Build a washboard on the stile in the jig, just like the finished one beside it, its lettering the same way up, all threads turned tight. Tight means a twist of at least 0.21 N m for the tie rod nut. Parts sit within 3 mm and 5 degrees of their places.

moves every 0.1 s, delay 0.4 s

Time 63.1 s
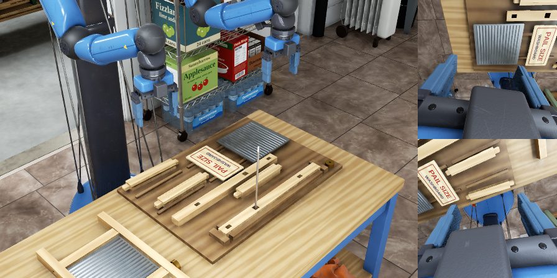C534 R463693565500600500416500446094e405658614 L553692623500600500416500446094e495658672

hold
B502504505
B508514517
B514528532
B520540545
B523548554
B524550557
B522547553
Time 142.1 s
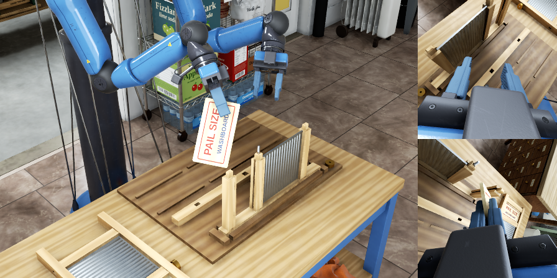C534 R510683552534572440495438422008e426683608 L540692591484566427402500522050e491683679

R507492490513488501500
R507492490513487501500
R508492490512487501500
R508492491511486500500
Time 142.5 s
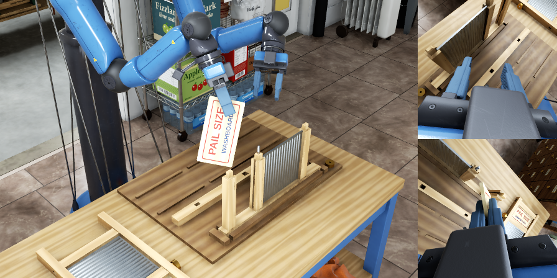C534 R513678546535586464509458409008e436676597 L540692591484566427402500522050e491683679

R508493492511485498500
R508493492510485497500
R509493492509485497500
R509494493509485497500
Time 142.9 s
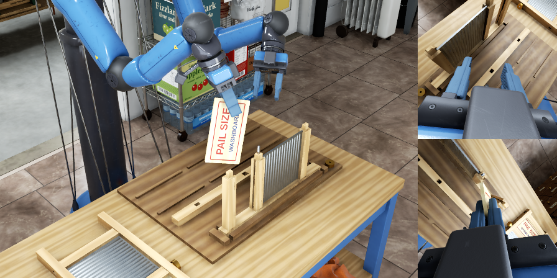C534 R516674541538592489528477407008e441668585 L540692591484566427402500522050e491683679

R509494493508485497500
R507495493508486498500
R506496494507488498500
R504497496504492498500
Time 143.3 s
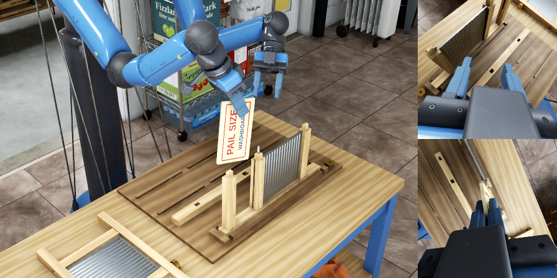C534 R520672538541590513549491413008e444660575 L540692591484566427402500522050e491683679

R502498498502495499500
hold
hold
R500500501500500500500
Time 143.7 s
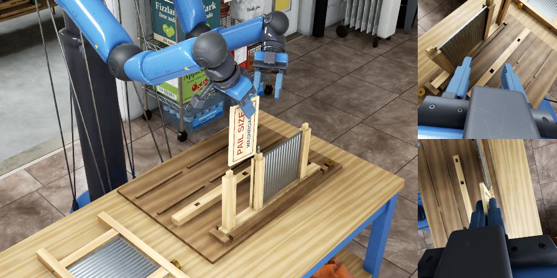C534 R523670535539586532565498424008e448650566 L540692591484566427402500522050e491683679

hold
R500500500
R499501499
R499504499
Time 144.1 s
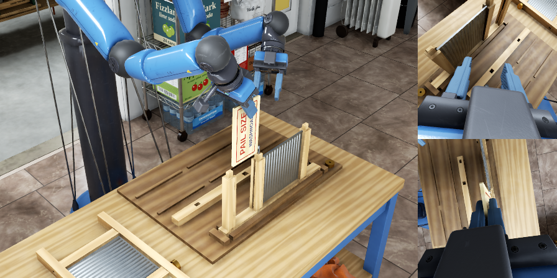C534 R524669534538585537570500428008e448648565 L540692591484566427402500522050e491683679

R499507500
R499510500
R499511500
R499512500
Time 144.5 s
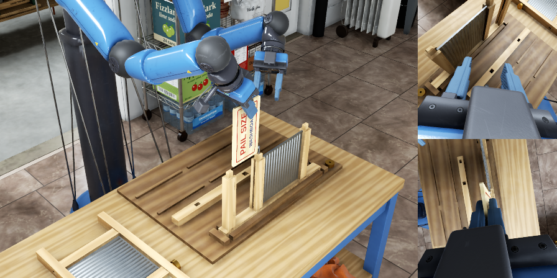C534 R525670534538585537570500428008e448648565 L540692591484566427402500522050e491683679

R500511500
R500509500
R500506501
R500503501
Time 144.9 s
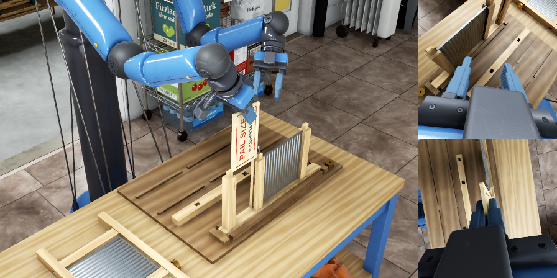C534 R524674534538585537570500428008e448649565 L540692591484566427402500522050e491683679

R500501500
hold
hold
hold
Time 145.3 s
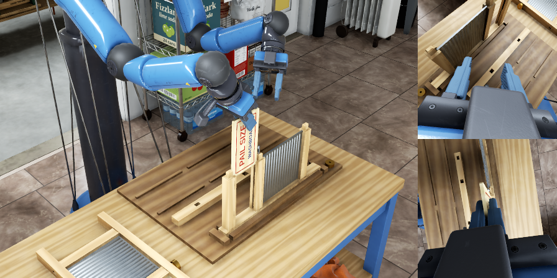C534 R524678534538585537570500428008e447650566 L540692591484566427402500522050e491683679

hold
R499505501
R499512501
R500522500
R500531500
